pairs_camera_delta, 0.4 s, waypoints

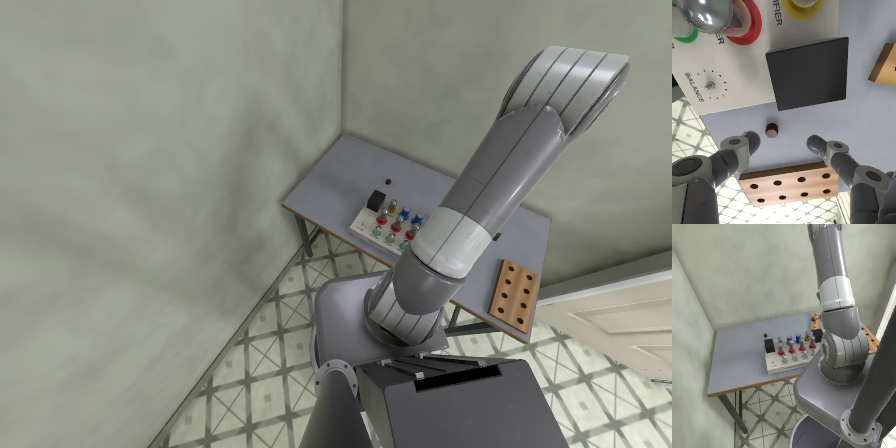R 505 88 868, 16 57 81, 71 -63 30, 53, tips 0 -40 176, 30 124 157, 0 37 178, -30 124 157. Camera 1727, 0 -48 -87

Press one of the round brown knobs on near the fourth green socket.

position x=+30 y=+72 z=+21 rotation rx=+7.8 ry=-0.4 rz=+12.3 grip=-21 thumb thumb_x=+0 thumb_y=+12 thumb_z=-2 index index_x=+0 index_y=-3 index_z=+4 middle middle_x=+0 middle_y=-17 middle_z=-3 ring ring_x=+0 ring_y=-2 ring_z=+2
